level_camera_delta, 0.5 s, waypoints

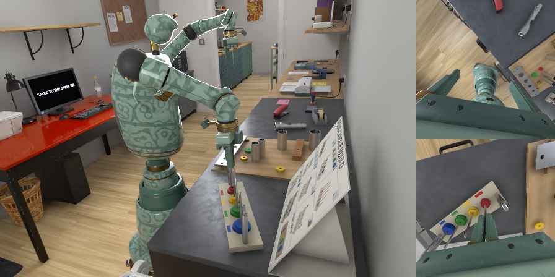R 39 440 828, 3 100 -2, 35 1 94, 5. L 108 201 1542, 0 100 0, 24 0 -97, 110. Base. Camera 569, -3 38 92, 100 8 0

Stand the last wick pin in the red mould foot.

R500521501499500499495 L500500500 B500500500
